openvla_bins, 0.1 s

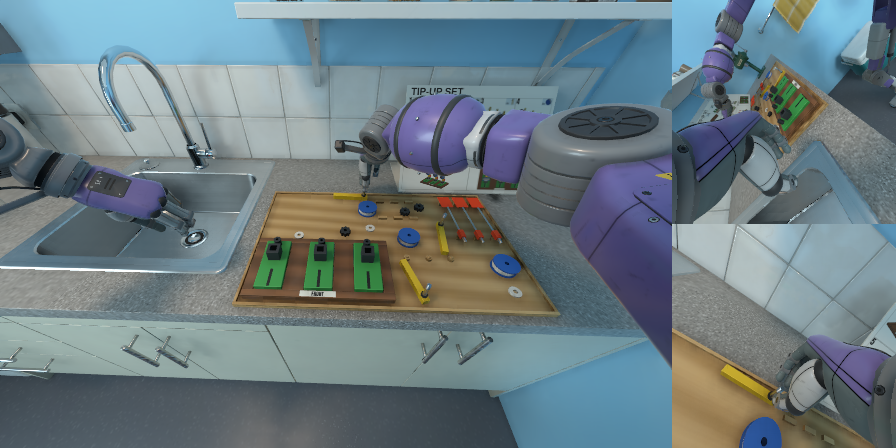R 83 -113 643, 0 72 70, 9 -69 72, 17, tips 15 31 124, 23 63 125, 6 63 125, -10 40 66. L -319 6 434, 2 44 90, -100 -1 2, 33, tips 15 -23 124, 24 -71 126, 7 -71 125, -10 -40 66. Base. Head 2 44. Camera 422, 0 -72 -69

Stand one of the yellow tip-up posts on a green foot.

128 129 129 128 128 128 27 128 128 128 128 127 128 128 127 128 128 128 128 128 128 128 128 128 128 88 128 128 128 128 128 128 128 128 128 128 128 128 128 128 128 128 128
